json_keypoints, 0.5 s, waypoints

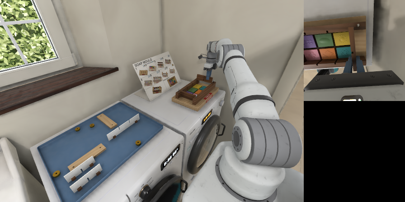R 478 -629 970, -1 1 -100, 3 -100 -1, 11. Base. Camera 78 351 1424, 61 -57 -54, -71 -70 -7
{"arm": {"points": [478.8, -630.0, 1089.6, 477.4, -613.2, 969.8, 478.2, -644.2, 969.5]}, "base": [0.0, 0.0, 0.000]}

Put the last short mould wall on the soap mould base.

{"arm": {"points": [478.6, -629.8, 1081.8, 477.4, -618.4, 961.9, 477.9, -638.4, 961.7]}}
